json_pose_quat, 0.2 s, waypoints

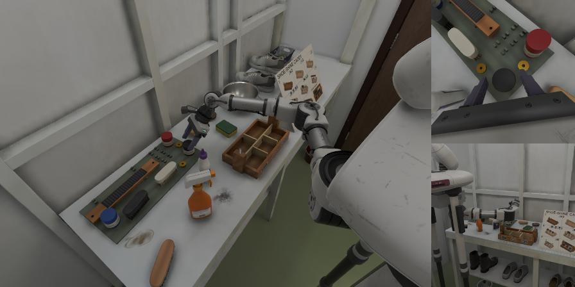R 843 -3 77, 19 54 -82, 94 -34 0, 68. Base. Camera 205 398 795, 53 -47 -70, -68 -73 -3
{"arm": {"position": [0.843, -0.003, 0.077], "rotation": [0.173, -0.780, -0.548, -0.246], "gripper": 0.068}, "base": [0.000, 0.000, 0.000]}

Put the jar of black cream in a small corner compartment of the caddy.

{"arm": {"position": [0.843, -0.002, 0.062]}}
